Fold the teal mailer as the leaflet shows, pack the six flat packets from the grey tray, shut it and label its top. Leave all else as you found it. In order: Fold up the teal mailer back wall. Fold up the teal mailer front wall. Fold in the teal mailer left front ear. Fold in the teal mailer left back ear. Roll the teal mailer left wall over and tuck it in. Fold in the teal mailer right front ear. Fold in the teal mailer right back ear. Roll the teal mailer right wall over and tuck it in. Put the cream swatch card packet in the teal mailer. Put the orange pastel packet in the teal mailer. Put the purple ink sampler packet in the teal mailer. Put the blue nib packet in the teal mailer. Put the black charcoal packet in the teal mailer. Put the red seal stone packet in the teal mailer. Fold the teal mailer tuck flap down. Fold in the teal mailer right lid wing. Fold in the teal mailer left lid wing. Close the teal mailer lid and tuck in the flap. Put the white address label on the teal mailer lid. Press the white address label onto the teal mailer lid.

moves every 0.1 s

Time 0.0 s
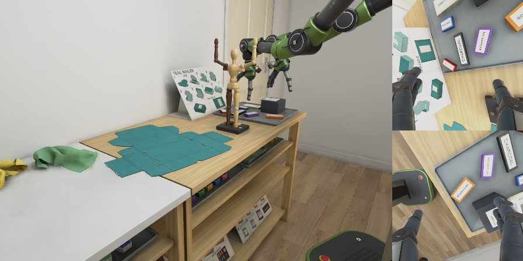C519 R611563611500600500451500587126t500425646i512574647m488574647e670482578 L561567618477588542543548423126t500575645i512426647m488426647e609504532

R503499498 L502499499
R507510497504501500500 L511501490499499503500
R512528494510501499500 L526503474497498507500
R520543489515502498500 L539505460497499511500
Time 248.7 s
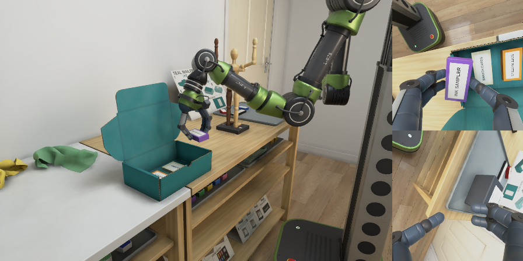C519 R659585641440579512420439502042t500470629i512529631m488529630e660562557 L498576462515599508420517442036t500527645i512474646m488474646e581556470

L455504448505486498500
L456504448504485498500
L456506449504484498500
L458506452504483497500
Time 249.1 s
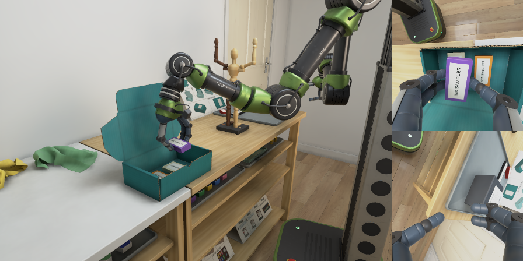C519 R659584641440579512420439502042t500470629i512529631m488529630e660562557 L483578445517597516432524431036t500527645i512474646m488474646e566548462

L470504466503487498500
hold
hold
hold
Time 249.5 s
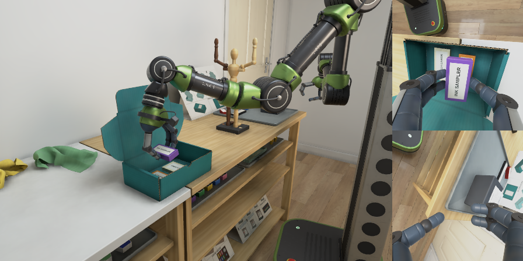C519 R659584641440579512420440502042t500470629i512529631m488529630e660562557 L475580437517596521441527424036t500527645i512474646m488474646e558541457

L501499501499500501500
hold
L501499500t500485496i500514496m500513496
L498505502497500503500
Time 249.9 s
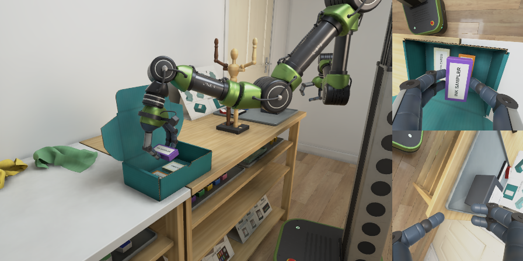C519 R659584641440579512420440502042t500470629i512529631m488529630e660562557 L475580437516596521441526424036t500527645i512474646m488474646e558541457

L494517507493500506500
L493530509489501509500
L495539508487501510500
L499540505489500509500
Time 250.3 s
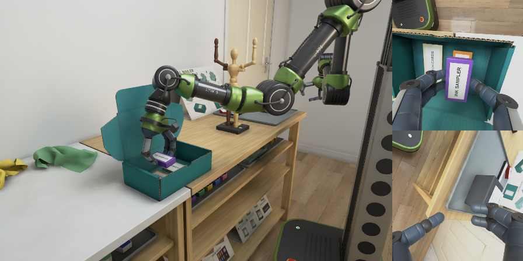C519 R659584641440579512420440502042t500470629i512529631m488529630e660562557 L473588439509599510439513422036t500527645i512474646m488474646e563545461

L501535503492500507500
L501527501
L501521500
L501515500499500501500
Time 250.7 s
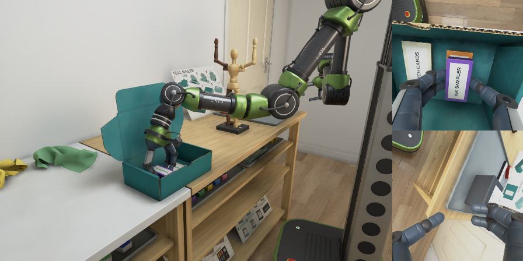C519 R659584641440579512420440502042t500470629i512529631m488529630e660562557 L472599439503600504438505422036t500527645i512474646m488474646e567549463

hold
hold
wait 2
L500500500500500500500
hold
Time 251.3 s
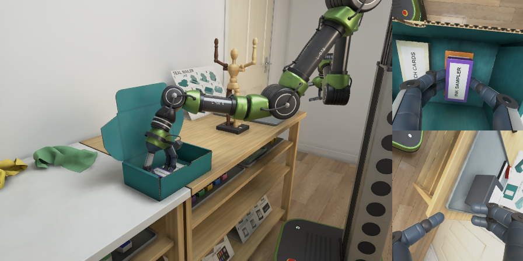C519 R659585641440579512420440502042t500470629i512529631m488529630e660562557 L472600439502600503438503422036t500527645i512474646m488474646e567549464

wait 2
Lt500487497i500511497m500511497
Lt500495499i500505499m500505499
Lt500501500i500499500m500499500
Lt500502500i500498500m500498500
Lt500503500i500497500m500497500
Lt500504500i500497500m500497500
Lt500506500i500494500m500495500
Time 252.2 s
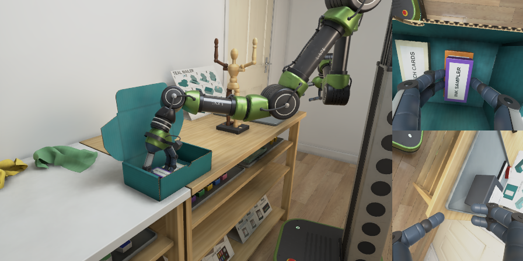C519 R659584641440579512420440502042t500470629i512529631m488529630e660562557 L472601439502600503438503422043t500531645i512470646m488470646e567549464

Lm500495500
hold
hold
L501498500
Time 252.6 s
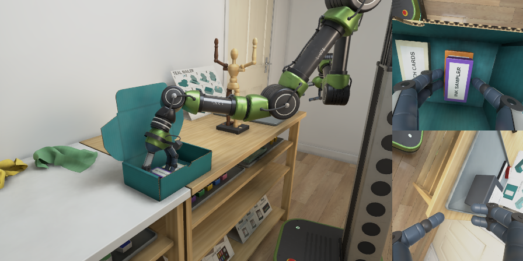C519 R659584641440579512420440502042t500470629i512529631m488529630e660562557 L472601439502600503438503422053t500535645i512466646m488466646e567549464

L501488500501500499500
L502474500
L502464499505500496500
L502461498509500493500
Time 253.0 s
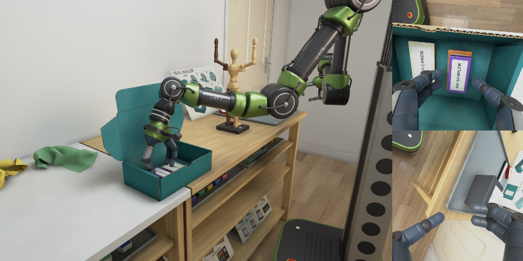C519 R659584641440579512420440502042t500470629i512529631m488529630e660562557 L472593439505600506438508422053t500535645i512466646m488466646e566548463

L505460495512500490500
L509460492513500489500
L522467504507504490500
L535477520498509493500
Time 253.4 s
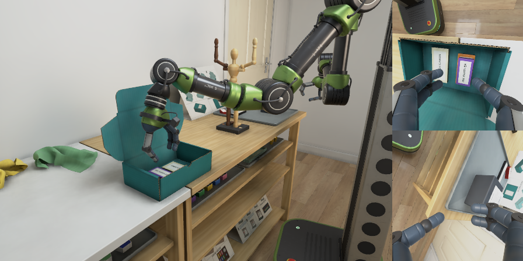C519 R659584641440579512420440502042t500470629i512529631m488529630e660562557 L475581438515597517439523424053t500535645i512466646m488466646e560543459

L546487537492513495500
L551491544491515497500
L552494546492515498500
L552496545494515498500
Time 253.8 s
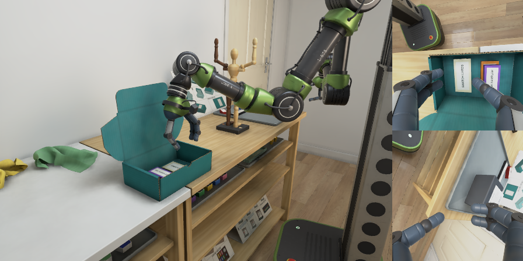C519 R659585641440579512420440502042t500470629i512529631m488529630e660562557 L493578453521598504427518434053t500535645i512466646m488466646e572552467

L552497545497515498500
L551498545498516498500
L551499545500517499500
L552499545501517499500
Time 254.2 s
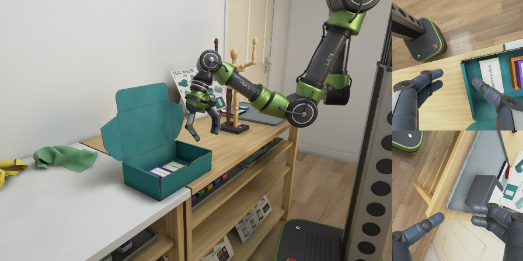C519 R659584641440579512420440502042t500470629i512529631m488529630e660562557 L510577468522598497416517448053t500535645i512466646m488466646e587558472

L552499545502518499500
L552500545503518498500
L551500545504519498500
L551500544505519498500
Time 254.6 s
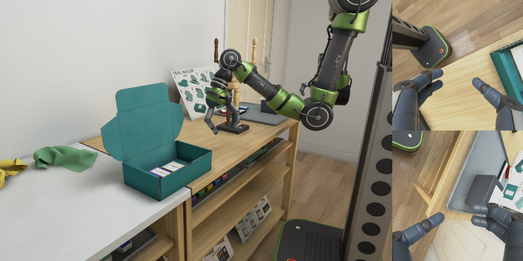C519 R659585641440579512420440502042t500470629i512529631m488529630e660562557 L527577483522597495407520468053t500535645i512466646m488466646e602562474

L551500544506520498500
L551500544507520498500
L551500544507520497500
L551500544508520497500
